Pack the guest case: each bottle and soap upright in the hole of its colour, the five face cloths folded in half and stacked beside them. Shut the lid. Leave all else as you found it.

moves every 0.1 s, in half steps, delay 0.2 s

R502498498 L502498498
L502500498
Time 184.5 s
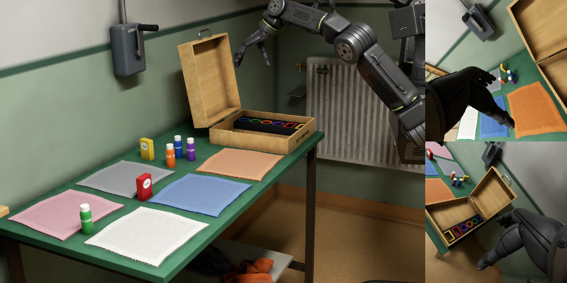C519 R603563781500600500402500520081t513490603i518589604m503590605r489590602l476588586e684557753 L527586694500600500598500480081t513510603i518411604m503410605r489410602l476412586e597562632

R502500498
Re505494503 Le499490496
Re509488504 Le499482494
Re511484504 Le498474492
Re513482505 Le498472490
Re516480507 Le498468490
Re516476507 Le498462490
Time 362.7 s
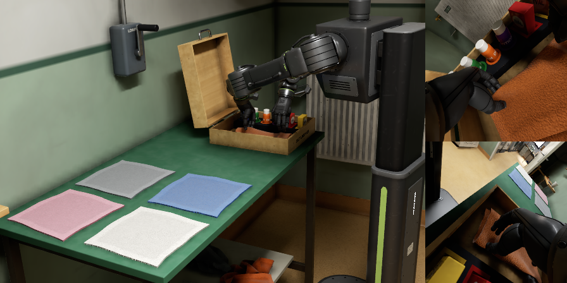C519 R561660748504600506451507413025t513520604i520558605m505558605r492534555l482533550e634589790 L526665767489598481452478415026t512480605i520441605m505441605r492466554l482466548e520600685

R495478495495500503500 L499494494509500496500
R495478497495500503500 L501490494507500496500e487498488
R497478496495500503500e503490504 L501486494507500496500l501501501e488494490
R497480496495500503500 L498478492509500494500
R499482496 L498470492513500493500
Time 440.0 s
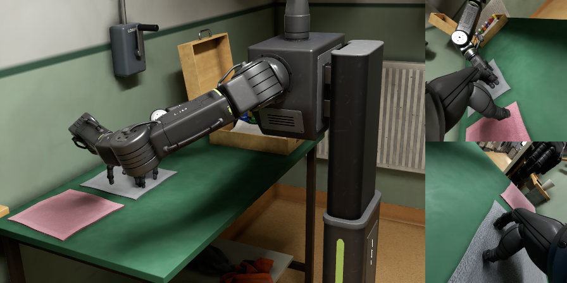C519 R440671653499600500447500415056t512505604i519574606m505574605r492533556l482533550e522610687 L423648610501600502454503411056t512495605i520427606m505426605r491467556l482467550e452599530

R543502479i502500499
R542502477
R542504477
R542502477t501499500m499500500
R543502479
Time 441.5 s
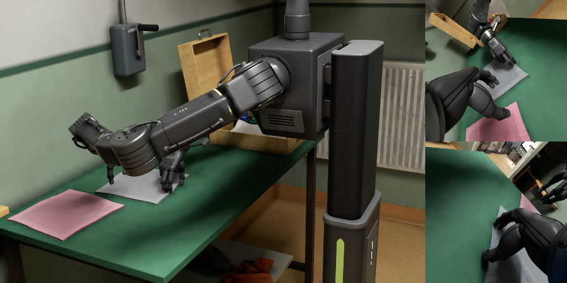C519 R462671641499600500447499415057t513505604i520574606m505574605r492533556l482533550e537614697 L423648611501600502454503411056t512495605i520427606m505426605r491467556l482467550e452599530

R540502478i500500499m502499500
R537504480
R531504484
R526502487
R520502490
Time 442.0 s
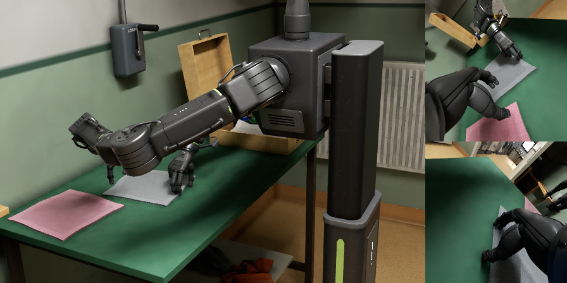C519 R469671637499600500447499415056t513505604i520573605m505573605r492533556l482533550e541615698 L423648611501600502454503411056t512495605i520427606m505426605r491467556l482467550e452599530

R517502493
Ri500500501m502501501
hold
hold
hold
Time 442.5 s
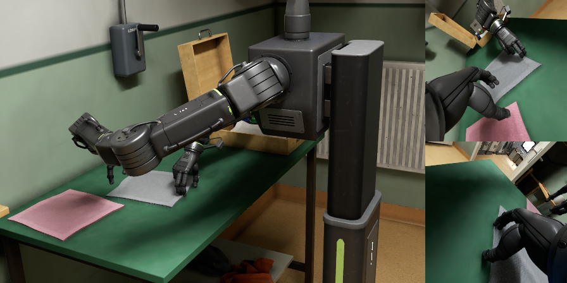C519 R472671635499600500447499415056t513505604i520573606m505573605r492533556l482533550e543615698 L423648611501600502454503411056t512495605i520427606m505426605r491467556l482467550e452599530

R504500499 L503500505
R504498499 L502500512
R504492499 L501502526500498500500
R504484499 L500502539
R500476502m501501500 L497504558500496500500e488502553
R496470503500498500500m499500499 L496506570500496500500e489502566
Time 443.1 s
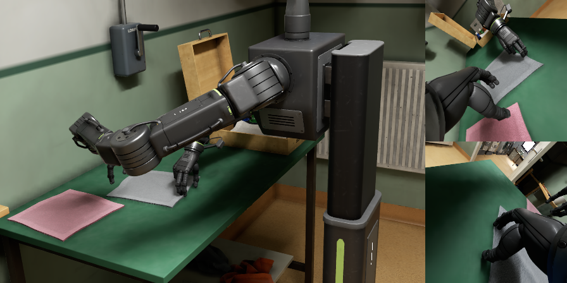C519 R472671635499600500447500415056t513505604i520573606m507574606r492534556l482533550e542615699 L423648613501600502454503411056t512495605i520427606m505426605r491467556l482467550e451599533

R489470506500494500500 L496506580500494500500e489502576
R481472508500492500500m498500500 L496506582
R476478511500490500500m499500500 L500510582500494502500
R474482511500488498500 L504516581
R470486514500488500500 L511522577500494502500
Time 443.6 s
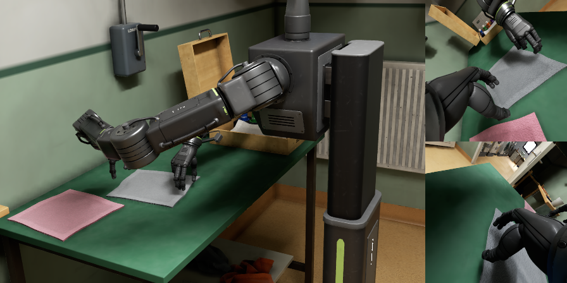C519 R469665636500600500450500413057t513505604i520573606m505574605r492533556l482533550e540612699 L422650630502600502457503410056t512495605i520427606m505426605r491467556l482467550e449600547

R470486512498488500500 L517528576
R470486512498488500500 L521532573500496502500
R470486512500488500500 L524536571500496502500
R474490511500490500500 L522532561
R479490508500492500500 L520526551
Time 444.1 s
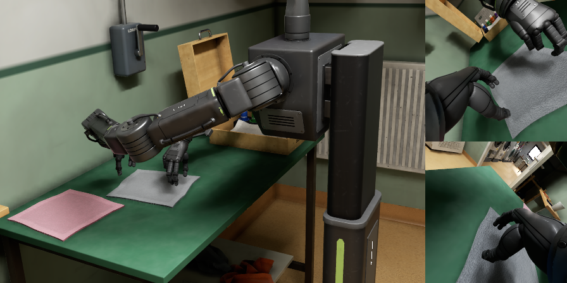C519 R463662639500600499458499409056t513505604i520573606m505574605r492533556l482533550e535610698 L424656646501600502460502408056t512495605i520427606m505426605r491467556l482467550e451603562

R485492507500494500500 L515518536502498500500
R491494504 L511512524
hold
hold
hold
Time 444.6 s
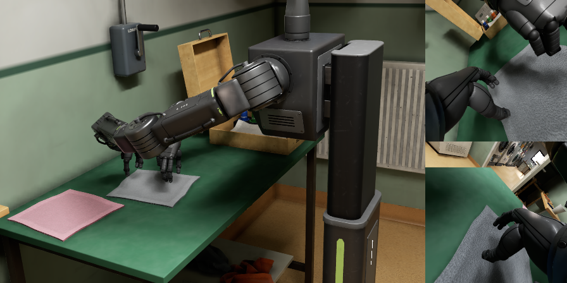C519 R459661641501600499462499408056t513505604i520573606m505574605r492533556l482533550e532609696 L427660653501600503461503408056t512495605i520427606m505426605r491467556l482467550e454604570

hold
hold
hold
hold
R500500498 L501498496
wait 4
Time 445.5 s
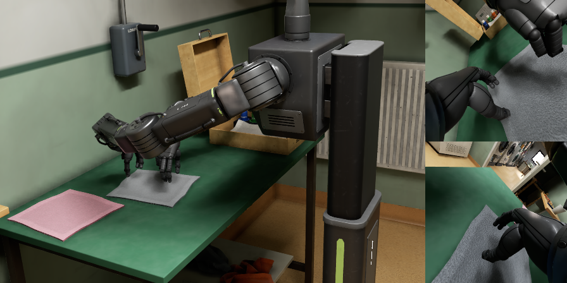C519 R459661641500600499462499408056t513505604i520573606m505574605r492533556l482533550e531609696 L427661653501600503462503408056t512495605i520427606m505426605r491467556l482467550e454604570

R502502500 L504500499
R502506500 L504504499
R502512498 L504512499
R502520498 L504520499
R502528498500502502500 L504530501498502502500
R502534500 L502536502
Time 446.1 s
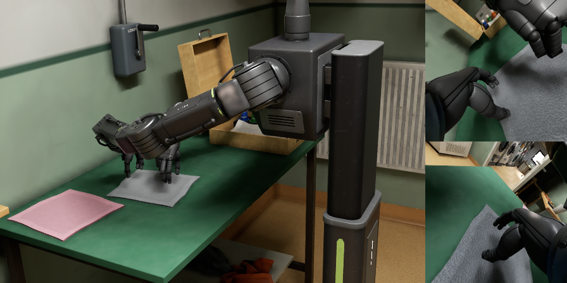C519 R459664640500600499462499408056t513505604i520573606m505574605r492533556l482533550e531610695 L427663654502600503461503408056t512495605i520427606m505426605r491467556l482467550e454605571

R502534500 L502536502
R502530498 L504532501
R502522498498502500500 L504524499
R502514498 L504514499
L502506500
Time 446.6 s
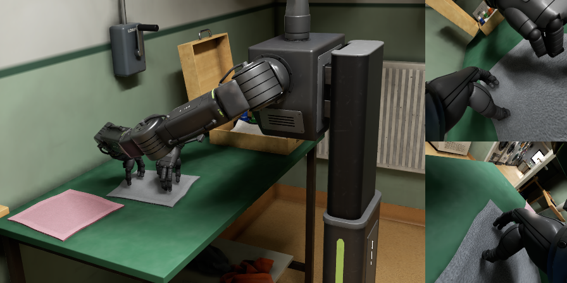C519 R459670640500600499461499408056t513505604i520573606m505574605r492533556l482533550e532613694 L427670654501600502461502408056t512495605i520427606m505426605r491467556l482467550e457607574

hold
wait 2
L504498497
R502502500 L504500497
R502504500 L504504497
R502506498 L502506498
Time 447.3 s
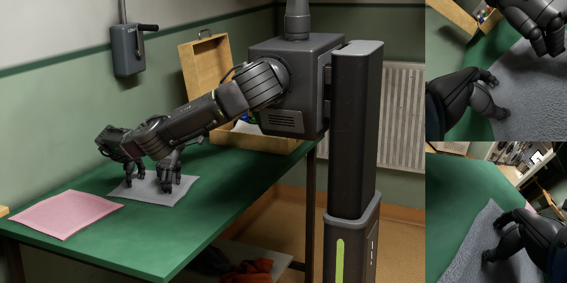C519 R459671640500600498460498408056t513505604i520573606m505574605r492533556l482533550e532614693 L427671654501600502461502408056t512495605i520427606m505426605r491467556l482467550e457608575

R502506498 L502506498
R502506500 L502506498
Ri500501499
Lt501500500i500499500
Rt500502500i500499499m500498500 Lt501498500i500501500m500502500
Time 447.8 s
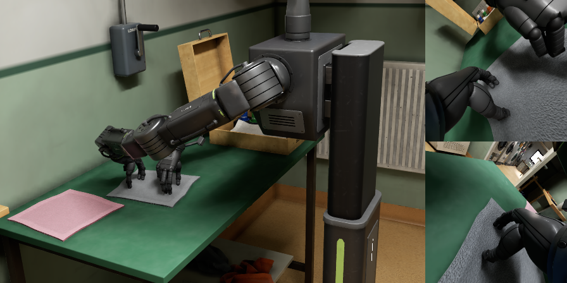C519 R459671640499600498460498408056t512505604i520573606m505574605r492533556l482533550e532614693 L427671654500600502461502408056t512495605i520427606m505426605r491467556l482467550e458608576

Rt500505500i500498500 Lt501496500r500500499
Rt501511500i500495501m500495500r500500498l500500498 Lt501490500i500504500m500505499r500500498l501500498
Rt501515500i500493501m500493500l501500498 Lt501485499i499507500m500508499r500500497
Rr500500497
Rt501515499i499493500m500493499l501501498 Lt501484499i500507500m500506500r500500497l501500498
R502506498500500500500t501514498i499494499m500493499r500500498l501500498 L504504501t501485498i500507499m500506499
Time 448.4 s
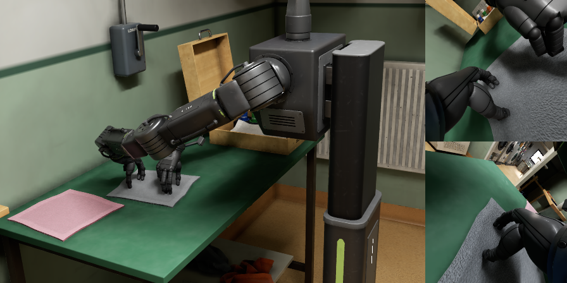C519 R459671640500600499460499408048t513509605i520570606m505570605r492533554l482533548e532614693 L427671654500600502461502408048t512492604i520430606m505432605r491467553l482467548e458608576

Rt501514498i499493499m500494499r500500498 Lt501485498i500507499m500506499r500500498l501500498
R502504498t501514498i500493499m500495500r500500498l500500498 Lt501486498i500507499m500506499r500500498l500500498
Rt501514498i500493499m500495499r500500498l500500498 L504502499i500506500m500505500r500500498
Ri500494499r500500498 Lt501489499i500506500m500504500r500500498l500500498
R502504498t501511498i500494499m500495499r500500498l500500498 Li500506500m500504500r500499498l500499498
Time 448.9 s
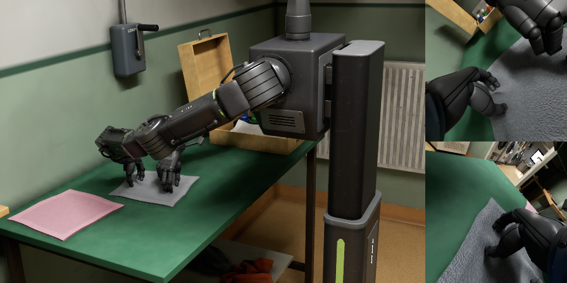C519 R459671640500600499460499408035t513517604i519564605m505563604r492533551l483533546e532614693 L427671654500600502461502408033t513483604i520436605m506438604r492467551l483467546e458608576

Rt501510498i500495500m500496500r500501498 L504504497t501491499i499506499m500504500
R502504498i500495500m500496500l500501499 Li499506499m500504500
Rt501508499m500496500l500501499 Lt500495499i500504499r500499499l500499499
R502504500t500503500m500497500r500501499 L502504500t500497500m500502500
R502506502t500500501i500498500m500499500l500501499 Lt500499500i500501500m500501500r500499500l500499501
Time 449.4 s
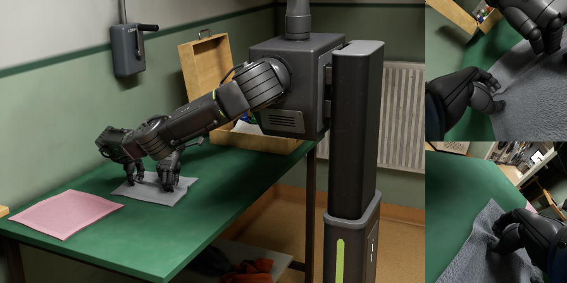C519 R459672640499600499460499408020t513527602i520559605m505558604r492534548l482534544e532614693 L427671654500600502461502408023t513477604i519441605m506442604r492466549l482466544e458608576

Rt500498501r499501500l500501500 Lt500500501r500499502l500500502
Rt500497501m500499500l500500501 Lt500499500r500500503
Rt500496501i500499500m500499501r500500503l501499503 Lt500498500i500501500
Rt499494501r500499508l501498507 Lt500496499i500502500m500502500l501501501
R502504502t499498501i500500501m500500501r500499507 Lt501491498i500505499m499504499r500500499l501500500
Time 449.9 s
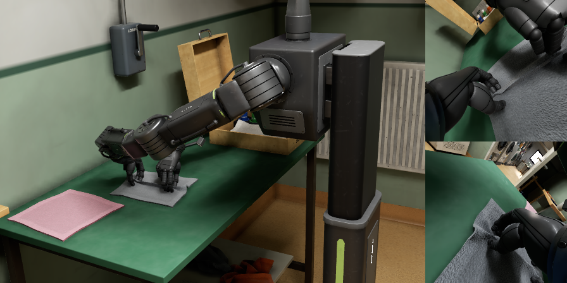C519 R459672640499600498460498408018t513528603i520558605m505558604r491535548l482534544e532614693 L427671654500600502461502408023t513478604i520442605m506443604r492465550l482466545e458608576

R502506502t500503500i500498500m500498500r500500503l500500503 Lt501489497i500506499m499506499r500499498l500500499
Rt501509498i500495499m500496499r500500498l500500498
R502506502t501509497m500495498 Lt501490498i499505499r500499498l500499498
Rt500509497i499494498l501500498 Lm500504499
Ri499494499m500495499r500500498l501500498 Li499504499r499499498
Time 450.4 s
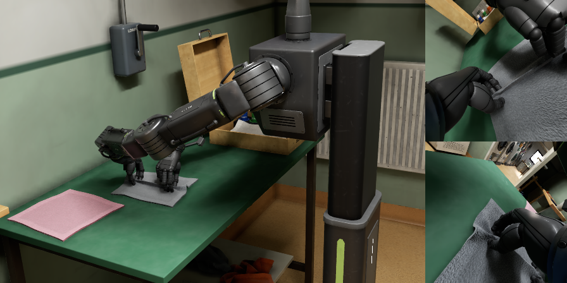C519 R459672640499600498460498408015t513530603i520558605m505557605r492534553l482533548e532614693 L427671654500600502461502408012t514470602i520445604m505447604r492465549l482466544e458608576

Rr500500498 Lt500494498i500505499m500504499
Rt501504499r500500498l500500498 L502504498
Rt501504499m500497499r500500498l500500498
Ri500494499m499497499r500500498 L502506498m500504499
Rt501504499r500501498l500501498
Rt501505499 Li499505499
Ri499493499 L502504498t500494498
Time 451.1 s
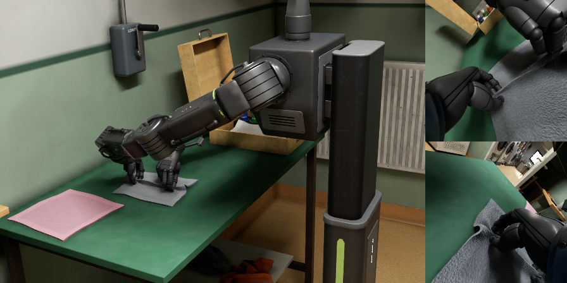C519 R459672640499600498460498408008t513535602i520557605m505553604r492535548l482534543e532614693 L427671654501600502461502408009t514469602i519447604m505448603r491464547l482465543e458608576

Rm500497499r500501499l500501499
Rt501505498i499492498
Rm500496499
Rr499501499 L502506498
hold
Lt500493498
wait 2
R502504502 L501502496
R502502502 L501500496
R502500502 L502500498
R502498502 L502498498i500505499
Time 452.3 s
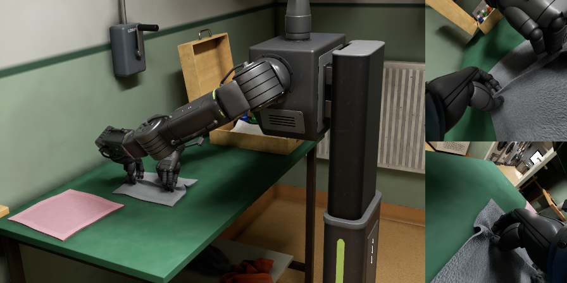C519 R459672640499600498460498408007t512534602i519556605m505552604r491536547l482535542e532614693 L427671654501600502461502408009t514469602i519447605m505449603r491464547l482465543e458608576

R502496502 L502496498m500504499
R502492502 L502492498
R502486500 L504486497t500493498i499505499
R502478500t501506498 L504476497
R504470497 L504466497
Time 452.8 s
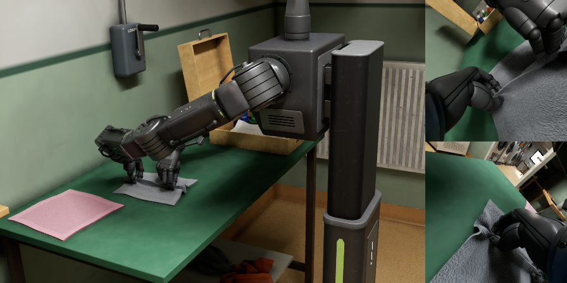C519 R459670640500600499460498408006t512534602i519553604m505552604r491536547l482535542e532614693 L427670654501600502461502408007t514469602i519449605m505450603r491464547l482465543e457608575

R504460497 L502458498m500504499
R502452498 L502448500t500492498
R502444500 L502440500i500505499
R502440500 L504436497
R504438497 L504434497t500492497m500505498
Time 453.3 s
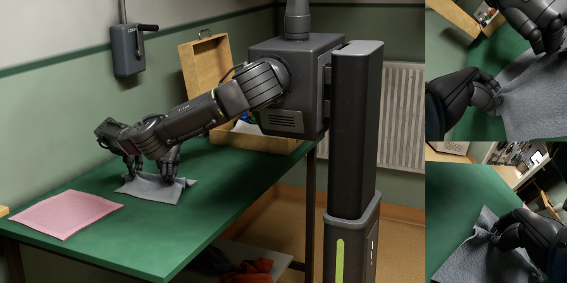C519 R459662640499600499460499408006t512534602i519553604m505552604r491536547l482535542e532611695 L427662654500600502461502408006t514468603i519449605m505450604r491464547l482465543e455605571

R503438493 L504436489t500491497i499506498m500505499
R505440487500498500500 L507438482
R507446476 L510446467500498500500e481480457
R513456465500496500500 L514458456m499505498e483484446
R515466454502496500500 L516470446498496498500t500490497
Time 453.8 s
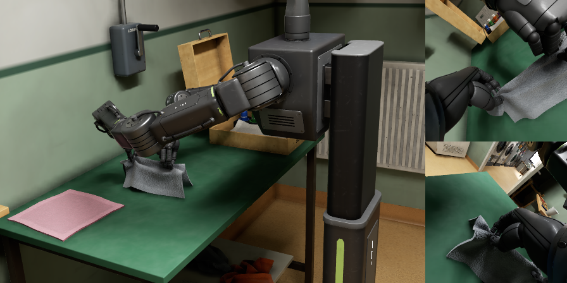C519 R460649638499600499461499408006t512534602i519553604m505552604r491536547l482535542e531606698 L428648651500600502461502408006t514468603i520450605m506451605r491464547l482465543e451601565

R518474447502494500500 L516480440498496498500
R520482445 L518486437498494498500
R521486443500494500500 L518488435i499506498
R521486441500494500500e479496486 L518488437498496500500m500506498
R521486441 L518486437498496500500
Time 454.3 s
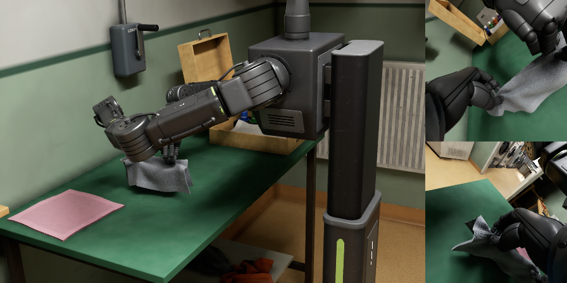C519 R463645627499600500464500407006t513534602i519553604m505552604r491536547l482535542e528605696 L431644639500600501464501407006t513468604i519449605m505451605r491464547l482465543e449600551

R521486443502496500500 L518486437498496500500
R521486443502494500500t501506498 L516488438500494498500i499507498
R520488447 L515488444
R519490453500496500500 L515490450500496498500t501489496
R515492462500496500500 L514492458
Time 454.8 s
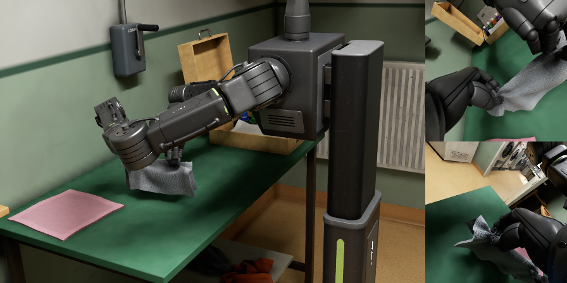C519 R466642617500600501468501405006t513535602i519553604m505552604r491536547l482535542e523604692 L434642627500600501467501405005t513469604i519450605m505451605r491464547l482465543e450599537

R513492471 L512494467498498500500
R510494480 L508494478
R507496486 L505496487
L505496493
hold
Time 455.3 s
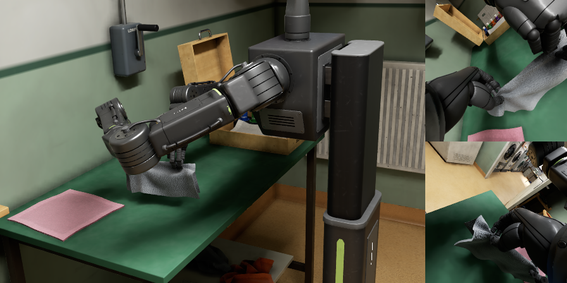C519 R468641611500600501469501405006t513535602i519553604m505552604r491536547l482535542e521605690 L436641621500600500469500405005t513469604i519450605m505451605r491464547l482465543e451598530

R504498499
L502498500
hold
hold
hold
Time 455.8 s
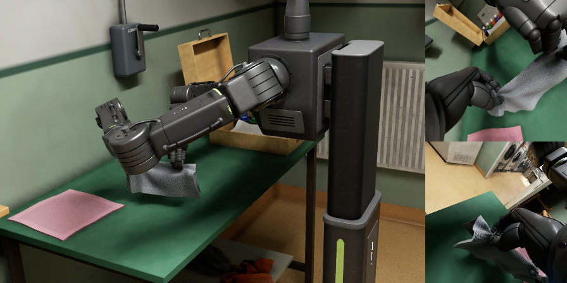C519 R469641610500600501469501405006t513535602i519553604m505552604r491536547l482535542e521605689 L436641620500600500469500405005t513469604i519450605m505451605r491464547l482465543e451598530

hold
L502500502
hold
hold
L502498502
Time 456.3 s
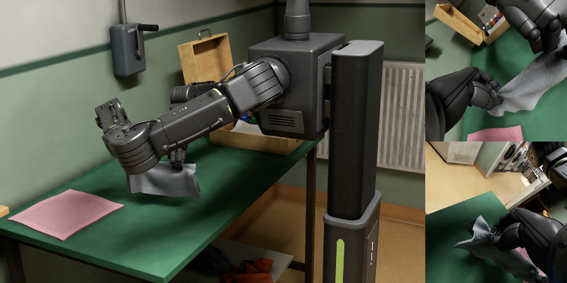C519 R469641610500600501469501405006t513535602i519553604m505552604r491536547l482535542e521605690 L436641620500600500469500405005t513469604i519450605m505451605r491464547l482465543e451598530

hold
hold
hold
hold
hold
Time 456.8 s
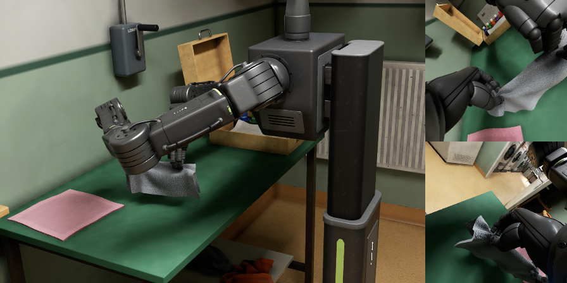C519 R469641610500600501469501405006t513535602i519553604m505552604r491536547l482535542e521605690 L436641620500600500469500405005t513469604i519450605m505451605r491464547l482465543e451598530

B500499500
B500495499
B500486496
B499476493
B498466491
Ri500496499 B498458488
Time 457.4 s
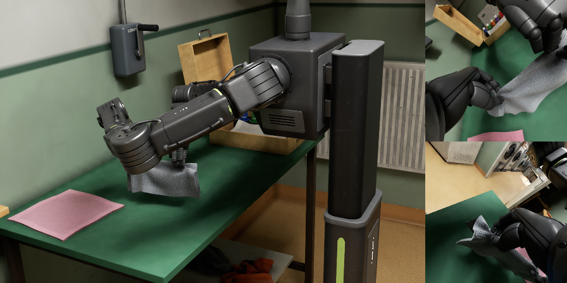C519 R472641618500600501468501405006t513535602i519553604m505552604r491536547l482535542e525605695 L439641628500600500467500405005t513469604i519450605m505451605r491464547l482465543e453598536

B498450486
Rm500496499 B497444485
B497439484
B497435482
L504498501 B497433481
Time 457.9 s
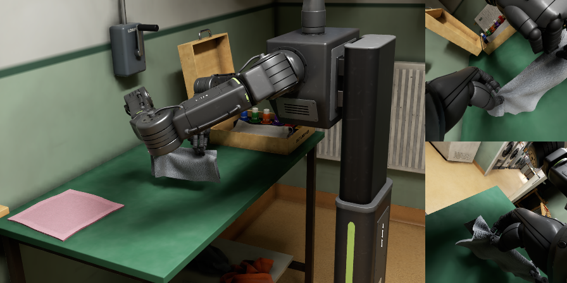C519 R488641644500600501463501407005t513534602i519552604m505552604r491536547l482535542e545605720 L456641656500600500463500407005t514469604i519450605m505452605r491464547l482465543e466598565

Rt501507498 B496432481
B496433481
Lt500489496 B497435482
Ri500496499m500495498 B498439483
B497445485
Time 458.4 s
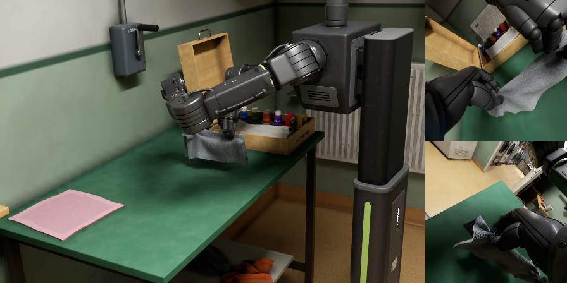C519 R515641684500600501456501410005t512535603i520552604m505552605r491536547l482535542e575605752 L484641698500600500456500410005t514469604i519450605m505452605r491464547l482465543e484598603

Ri499495499 B497451486
B498458488
Rt502508497 B499467491
B499476494
B500486496
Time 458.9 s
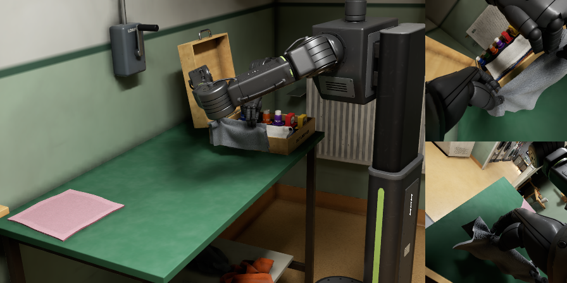C519 R531641704500600501452500412005t512534603i519552605m505552604r491536547l482535542e596605772 L500641720500600499452499412005t514469604i519450605m505452605r491464547l482465543e499598628

hold
hold
hold
hold
hold
